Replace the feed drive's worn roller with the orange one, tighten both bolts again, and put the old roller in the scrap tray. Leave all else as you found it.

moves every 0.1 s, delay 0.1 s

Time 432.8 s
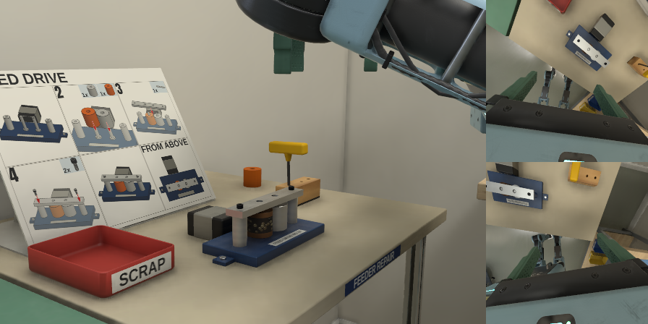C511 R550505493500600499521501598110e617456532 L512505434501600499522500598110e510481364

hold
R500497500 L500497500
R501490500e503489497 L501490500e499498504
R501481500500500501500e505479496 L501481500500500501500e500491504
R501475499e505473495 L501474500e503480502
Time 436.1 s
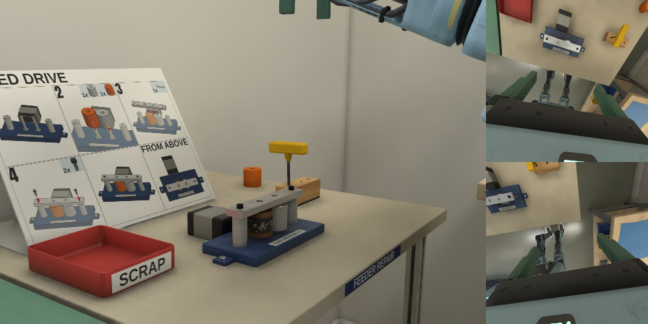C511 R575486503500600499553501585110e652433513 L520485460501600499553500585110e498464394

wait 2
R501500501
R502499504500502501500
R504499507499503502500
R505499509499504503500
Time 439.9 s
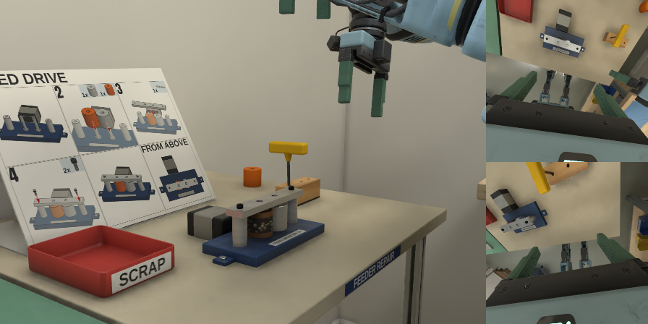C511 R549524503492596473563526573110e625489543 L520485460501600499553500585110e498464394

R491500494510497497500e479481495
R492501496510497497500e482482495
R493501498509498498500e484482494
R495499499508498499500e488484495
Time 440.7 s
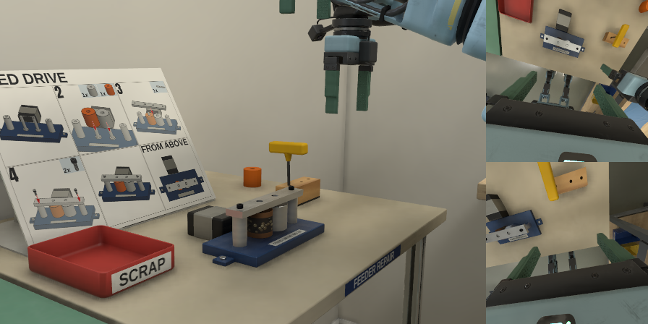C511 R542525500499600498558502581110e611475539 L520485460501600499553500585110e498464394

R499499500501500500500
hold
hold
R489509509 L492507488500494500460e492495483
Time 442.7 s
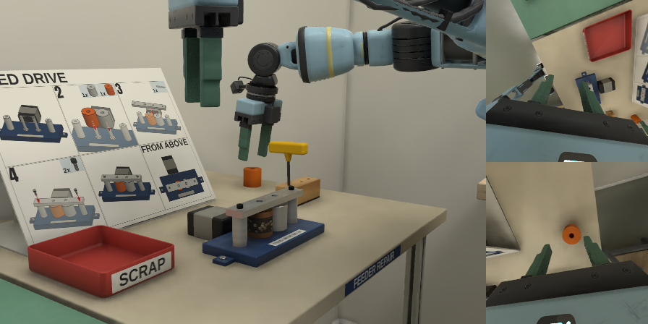C511 R500556555487599509558500581063e581493527 L484514405501600500460500592050e487472330

L477518466500482500500e509512470
L477518466500483501500e511510470
L477518466500483501500
L478519466499483500500
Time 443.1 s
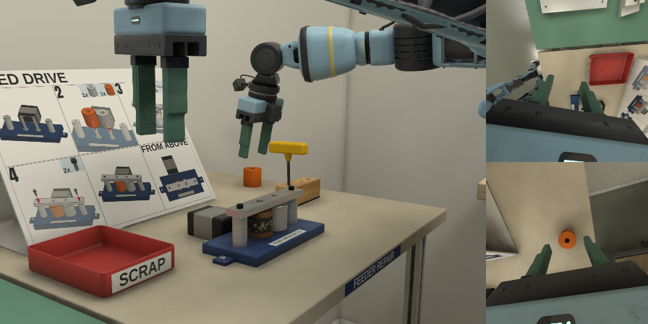C511 R500556557486598510558500581063e582493528 L474522390500600501437499578050e491477316

L478517467499483500500
L481514471500485500500
L486511478500488500500
L492506488
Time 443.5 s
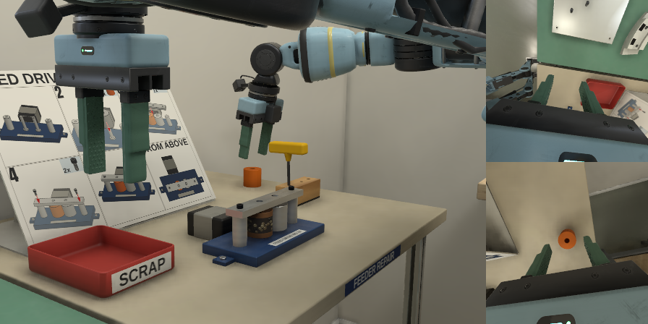C511 R500556557486598510558500581063e582493528 L466529377500600500421500561050e495483307

L497502496500498500500
hold
hold
R500509500
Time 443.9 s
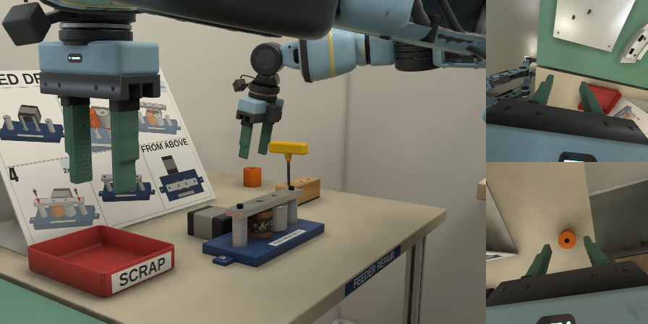C511 R500556557486598510558500581063e582493528 L465530375500600500419500558050e497484305

R499518500
R499523500
R499521500
R500519500
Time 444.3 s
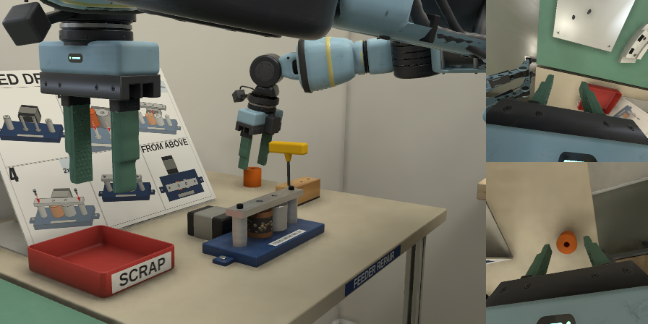C511 R500563557486599510558500581063e581496527 L465530375500600500419500558050e497484305

R500516500
R500510500
hold
hold
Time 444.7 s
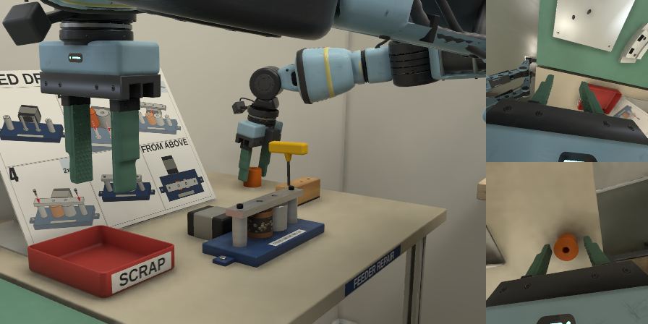C511 R500569557486598510558500581063e580500526 L465530375500600500419500558050e497484305

R501500500500500500460
R501500500500500500460
R500500500500500500460
R500500500500500500460
R500500500500500500490
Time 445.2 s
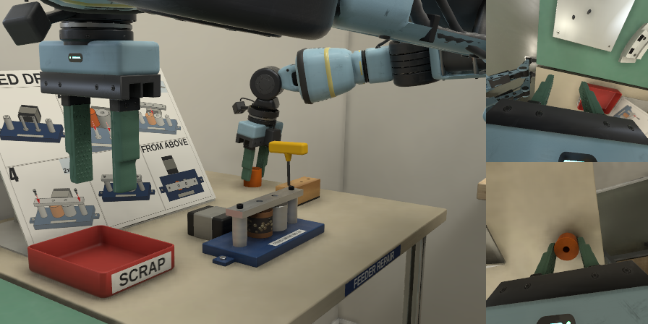C511 R500569557486598510558500581041e580500526 L465530375500600500419500558050e497484305

R500500500500500500490
R500500500500500500490
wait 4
R500485498
R498472493
R494470478
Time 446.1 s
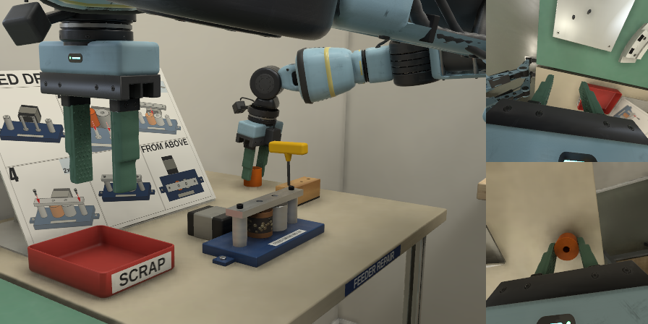C511 R500567556486599510558500581040e581499527 L465530375500600500419500558050e497484305

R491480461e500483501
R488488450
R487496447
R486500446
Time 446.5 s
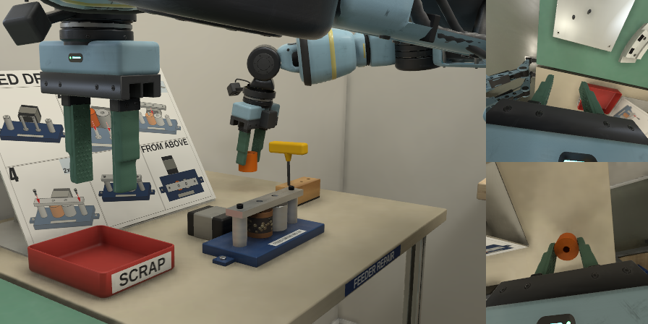C511 R497557542485598510558500581040e581492527 L465530375500600500419500558050e497484305

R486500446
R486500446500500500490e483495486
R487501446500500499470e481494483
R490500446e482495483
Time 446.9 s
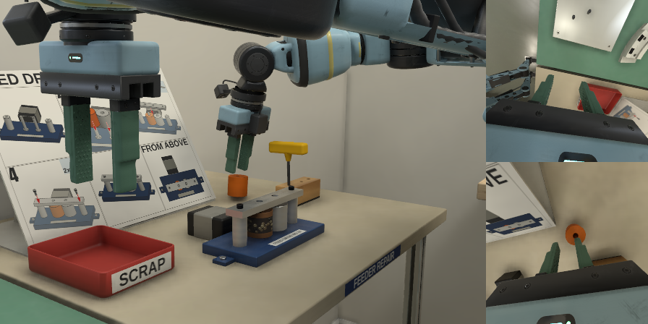C511 R491557519485598510558500581029e576491523 L465530375500600500419500558050e497484305

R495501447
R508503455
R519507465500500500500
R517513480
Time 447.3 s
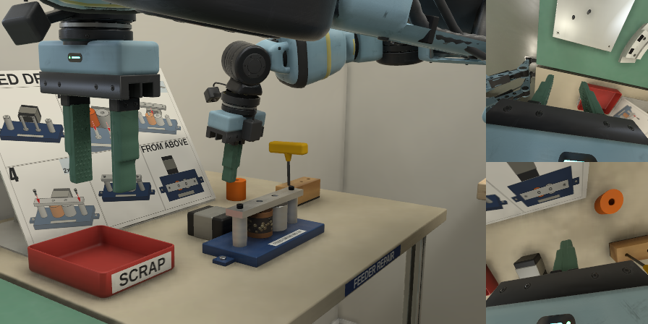C511 R490558497486599510558500581000e570489517 L465530375500600500419500558050e497484305

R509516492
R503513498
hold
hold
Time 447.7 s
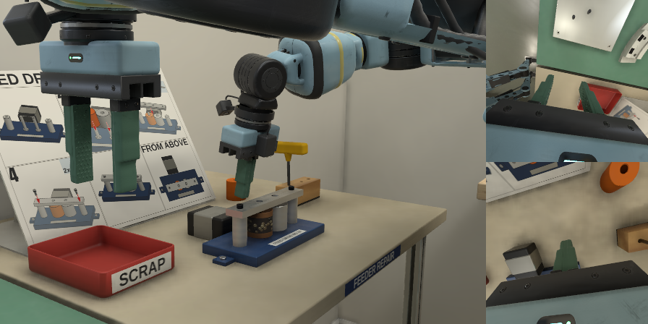C511 R495563491486599510558500581000e571492519 L465530375500600500419500558050e497484305

hold
R500489502500500500540e501491501
R499480508499501499540
R498482524498502497540
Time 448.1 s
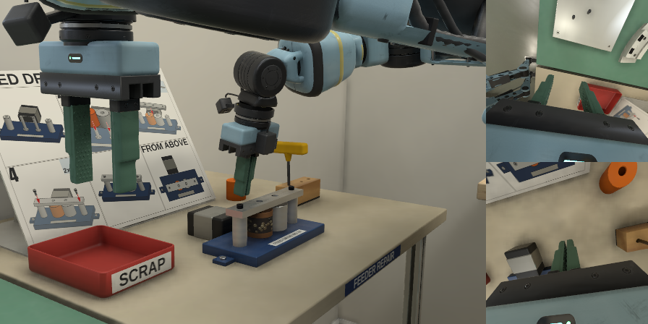C511 R495560492486599510558500581010e571490519 L465530375500600500419500558050e497485305

R497491540496503495540
R496497548495504495530
R496498548496504495500
R496498544496504495500
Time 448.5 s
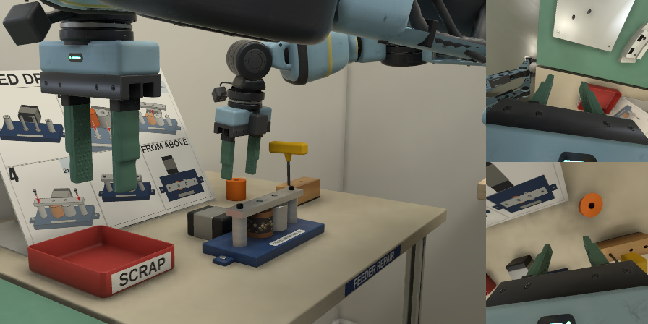C511 R493556509493600505562501578062e573490521 L465530375500600500419500558050e497485305

R496499538496503496500
R497499531497503497500
R499499522499502498500
R499500512500501499500
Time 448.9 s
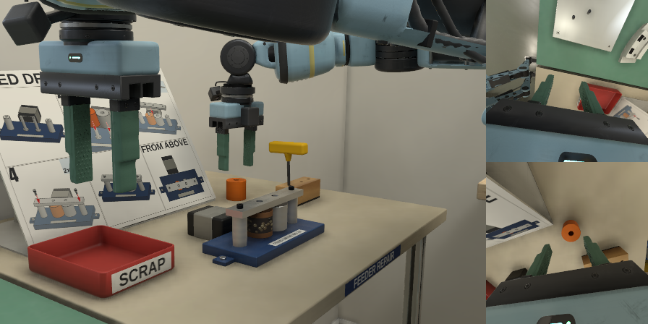C511 R492556524499600500566500575062e570493517 L465530375500600500419500558050e497485305

hold
R500500500
hold
hold
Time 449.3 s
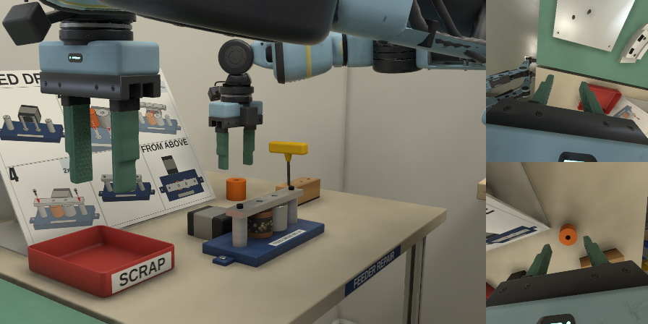C511 R492556526500600500566500575062e568494516 L465530375500600500419500558050e497485305

hold
R500509501e500501499
R501518502
R501522501
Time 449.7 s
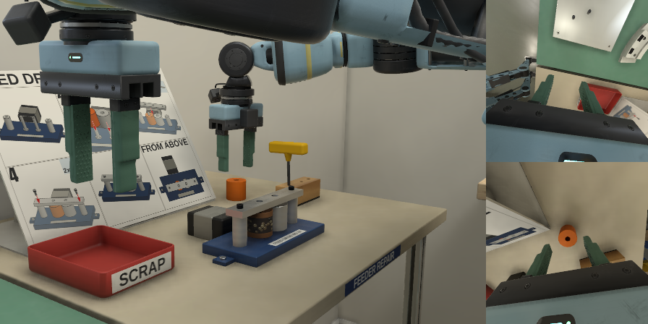C511 R492558526500600500566500575062e568494516 L465530375500600500419500558050e497485305

R501521501
R500519500
R500516500
R500510499
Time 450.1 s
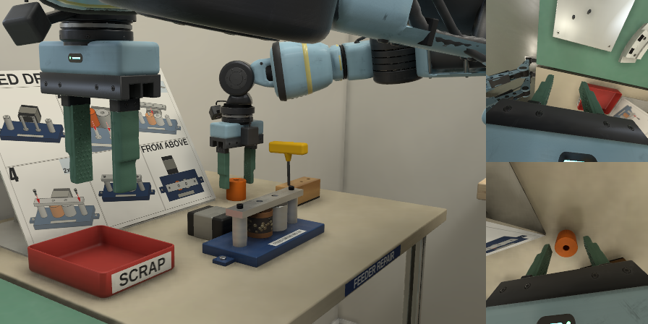C511 R492567526500600500566500575062e568498515 L465530375500600500419500558050e497485305

R500504500
hold
R500500500500500500460
R500500500500500500460
R500500500500500500460
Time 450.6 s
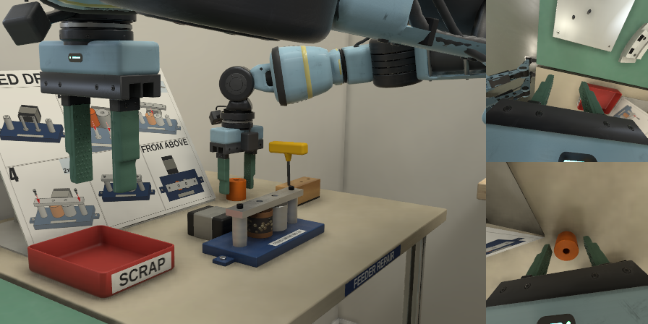C511 R492569526500600500566500575061e568500515 L465530375500600500419500558050e497485305

R500500500500500500460
R500500500500500500490
R500500500500500500490
R500500500500500500490
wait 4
R500485498
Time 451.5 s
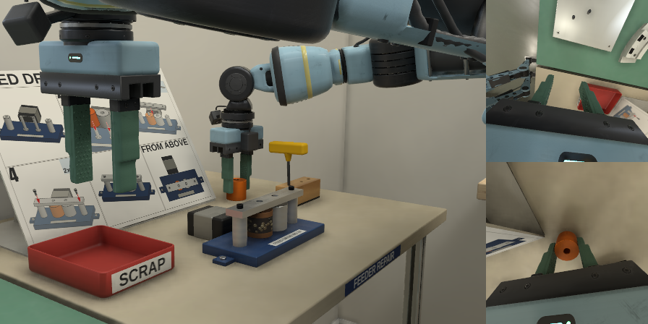C511 R492569526500600500566500575039e568500515 L465530375500600500419500558050e497485305

R501472493500501500500
R502470477500505500500e506479507
R504480459500510499500e505482505
R504489448500512499500e503487502
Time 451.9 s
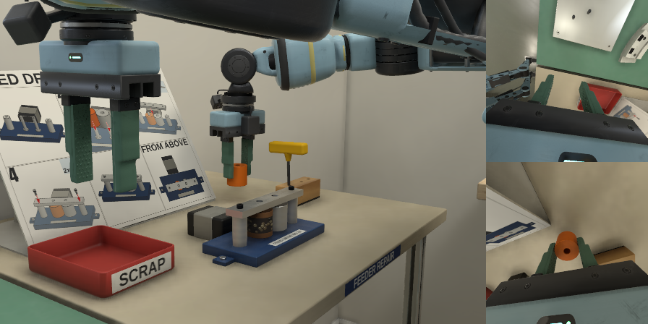C511 R493559520500600500570500571039e570494517 L465530375500600500419500558050e497484305

R505498446499513499500e499494499
R504503449499513500500e498497497
R504507455499511500500
R502513469500507500500
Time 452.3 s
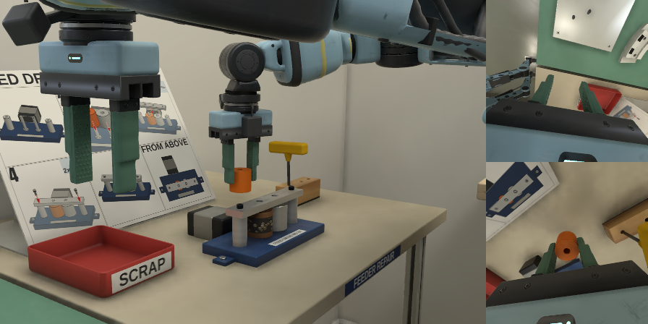C511 R495558498500600500582500557039e570491517 L465530375500600500419500558050e497484305

R501516483
R500511494
hold
hold
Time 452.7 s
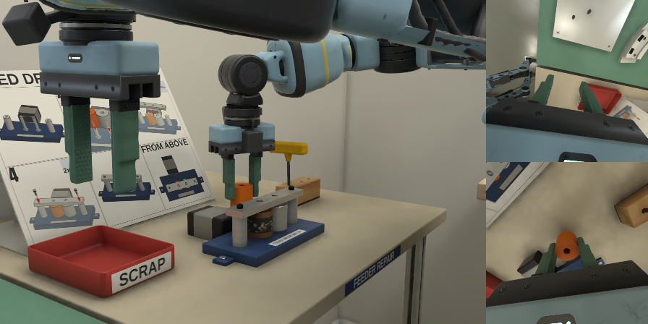C511 R495563491500600500584500554039e568493515 L465530375500600500419500558050e497485305

hold
R500505500
R500510500
R500512500
R500510500
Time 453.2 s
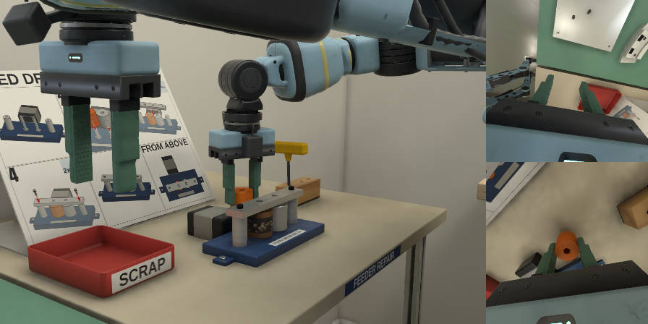C511 R495566491500600500584500554039e568494515 L465530375500600500419500558050e497484305

R500508500
R500505501500500500523
R500502501
hold
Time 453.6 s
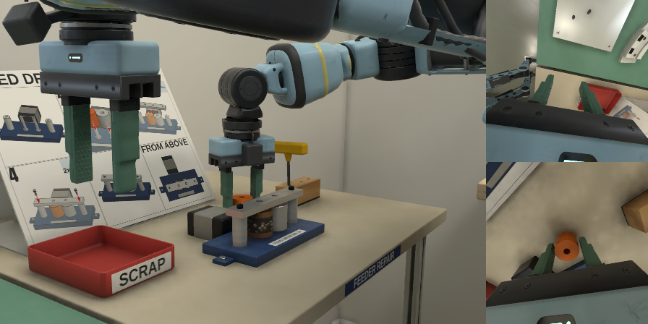C511 R495569491500600500584500554054e568496515 L465530375500600500419500558050e497484305

hold
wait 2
R500485500
R500469499e502481502
R500455499e503474502
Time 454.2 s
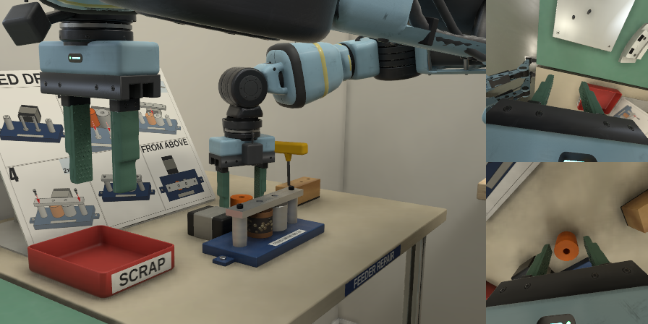C511 R495567491500600500584500554062e568495515 L465530375500600500419500558050e497485305

R501450499e503473501
R503448502e505474502
R505453505500501500540e507475503
R508463508499505500540
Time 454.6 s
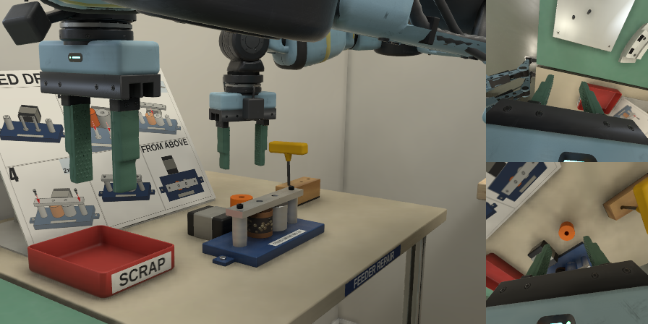C511 R496546491500600500584500554062e569484516 L465530375500600500419500558050e497484305

R511474510500510499539
R513483513500519499500
R513488515500527500500
R516492517500530500500
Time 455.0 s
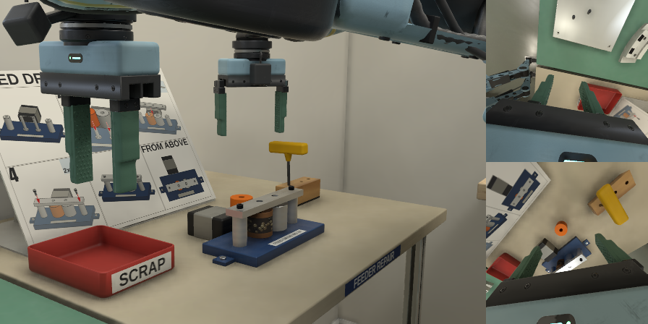C511 R500534496500600500592500540106e574478519 L465530375500600500419500558050e497484305

R518494519499531500500
R519496521499531500500e522494515
R520497521500531500500e523492514
R521498521500531500500
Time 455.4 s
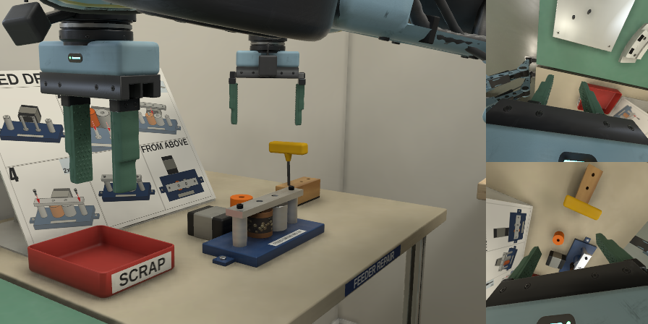C511 R507531504500600500600500495106e582475526 L465530375500600500419500558050e497484305

R520498521500531499500
R518497520500528499500
R516499517500524500500
R510500510500514500500
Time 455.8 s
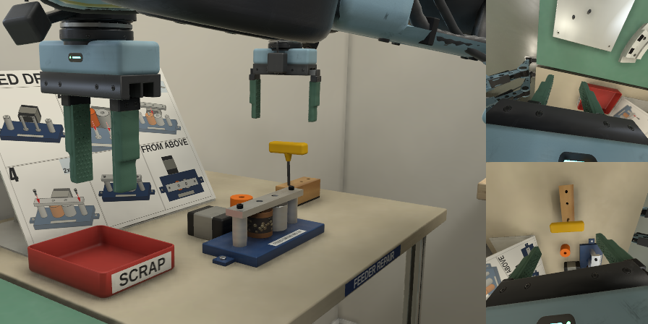C511 R515530513500600500588500452106e591474531 L465530375500600500419500558050e497484305

hold
hold
hold
hold
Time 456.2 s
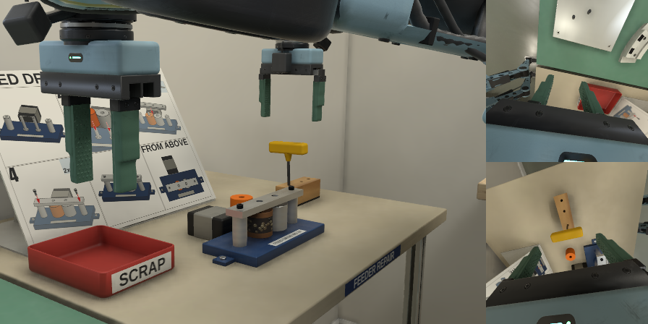C511 R518530515500600500581500441106e594474533 L465530375500600500419500558050e497485305

hold
R499512500499499498500
R498524500499498497500
R498531500500498496500e492510498
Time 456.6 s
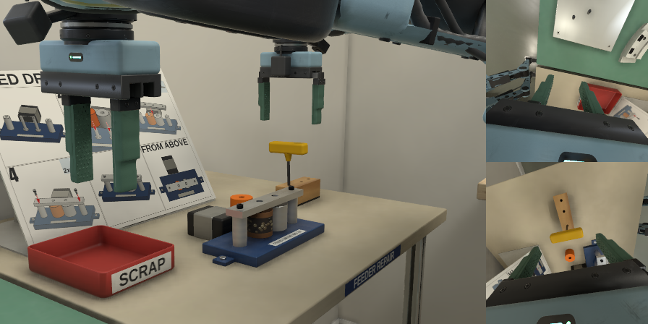C511 R518533515502600499582498442106e593475532 L465530375500600500419500558050e497484305

R499529500500499497500
R500527499
R501526500
R501523500
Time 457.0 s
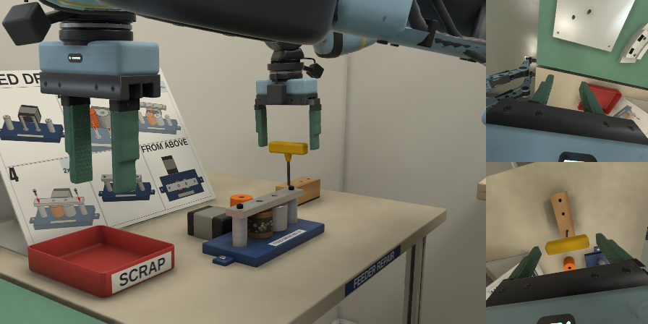C511 R517545515505600499582495443106e590480532 L465530375500600500419500558050e497485305

R501519500
R501511500
hold
hold
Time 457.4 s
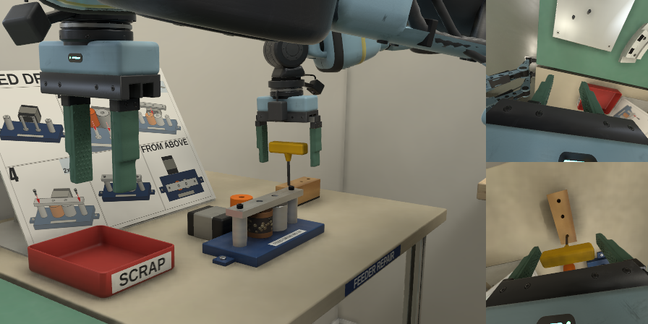C511 R518552515505600499582495443106e590484532 L465530375500600500419500558050e497485305

R499499500500500500460
R499499500500500500460
R500500500500500500460
R500500500500500500460
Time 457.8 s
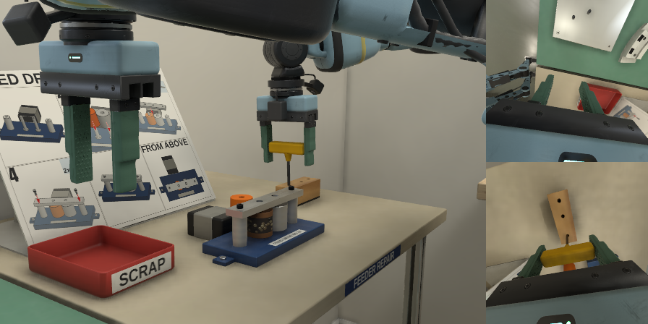C511 R518552515505600499582495443080e590484532 L465530375500600500419500558050e497485305

R500500500500500500490
R500500500500500500490
R500500500500500500490
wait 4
R500488500
R499475499
R499466498e501481497
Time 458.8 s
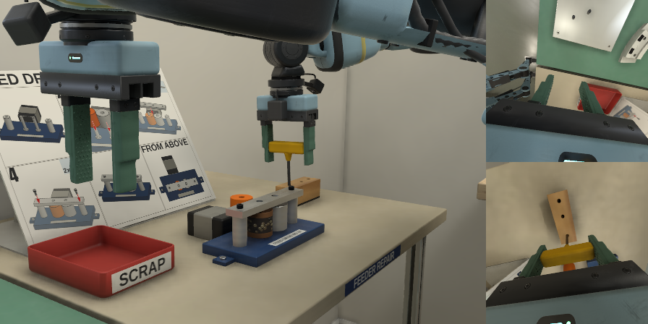C511 R518550515505600499582495443079e590483532 L465530375500600500419500558050e497485305

R500466493500498500500
R502469479500491501500
R506477465500483501500
R507480457500480502500
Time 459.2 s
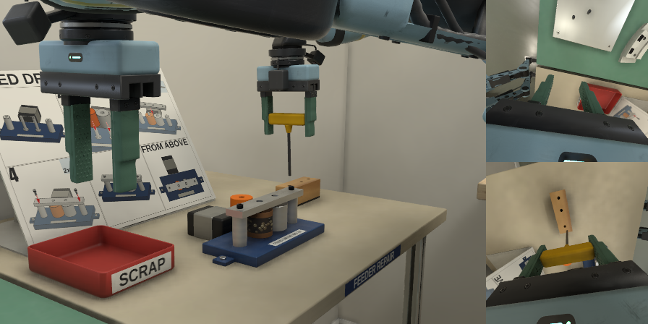C511 R518536511504600500585496448079e591476531 L465530375500600500419500558050e497484305

R508482454500480502500
R508485456500481502500
R507486461499483501500e493490492
R505489469499486501500e494490493 Le499499500
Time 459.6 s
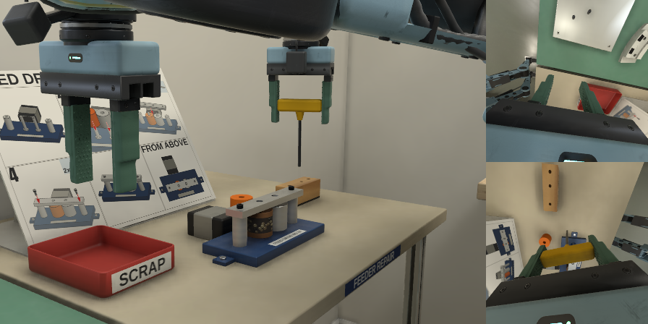C511 R521528492501600501597499475079e589472529 L465530375500600500419500558050e497484305

R504492477499490501500
R502495488500495501500
hold
hold
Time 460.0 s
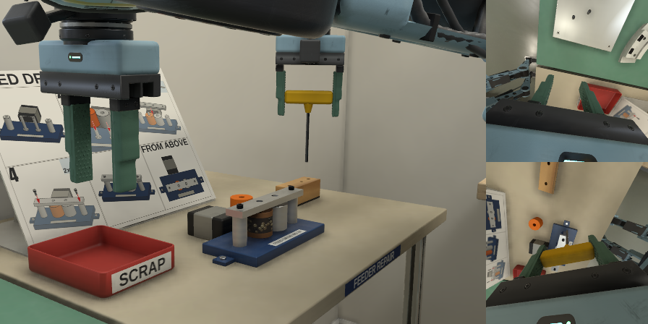C511 R523525482500600500600500490079e587469527 L465530375500600500419500558050e497484305

hold
hold
R493503491
R486507481500499500500
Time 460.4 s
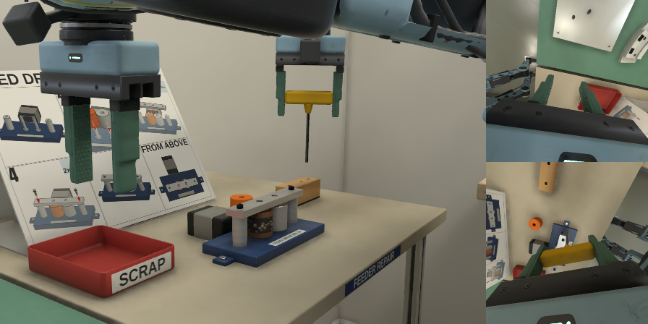C511 R523525482500600500599500490079e587469527 L465530375500600500419500558050e497484305

R483509477
R485510480
R492513488
R497514496
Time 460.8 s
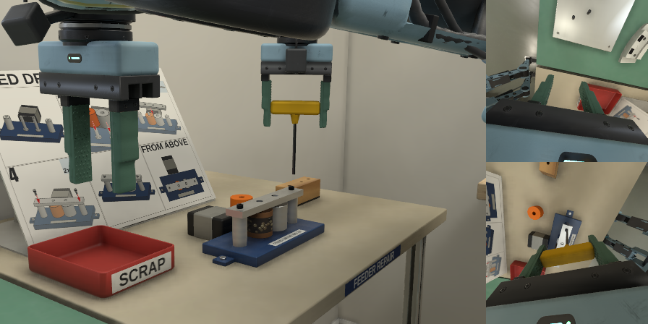C511 R517529473500600500600500491079e579470521 L465530375500600500419500558050e497484305

R499509499
hold
hold
hold
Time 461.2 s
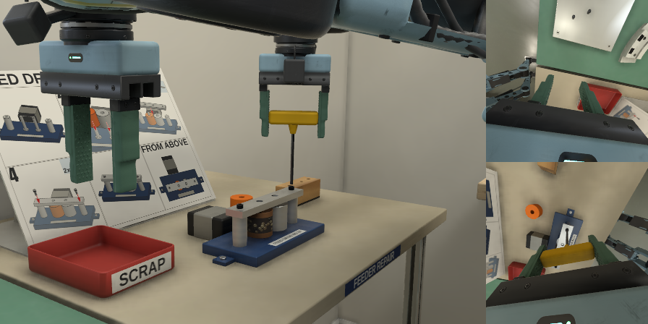C511 R516532473500600500600500491079e577472521 L465530375500600500419500558050e497484305

hold
R500501501
R500502501
R500503500
R500503500
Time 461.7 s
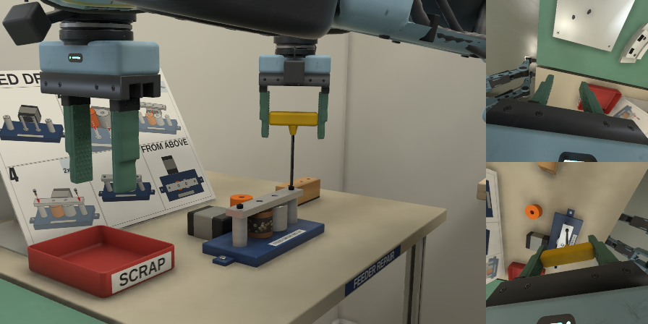C511 R516533473500600500600500491079e577473521 L465530375500600500419500558050e497484305

R500503500
R500504500
hold
hold
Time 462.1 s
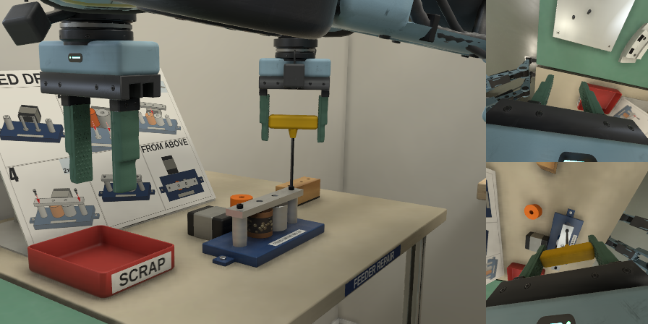C511 R516534473500600500600501491079e577473521 L465530375500600500419500558050e497484305

hold
R500502500500478499500e500500500
R500502500500456499500
R500502500500447499500
R500502500500446500500e499506501
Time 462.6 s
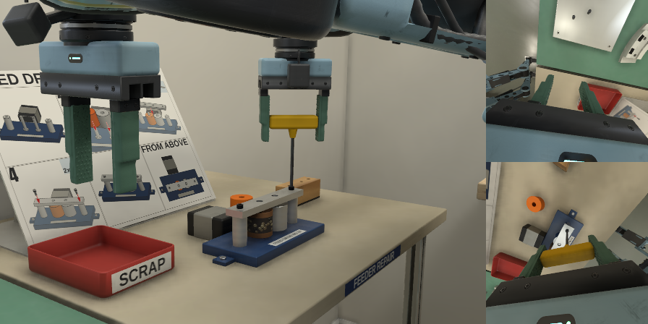C511 R516534473500600500598500522079e577474521 L465530375500600500419500558050e497484305

R501502500500446500500
R501502499500446500500
R500502499501446499500
R501502499501446499500e498506500
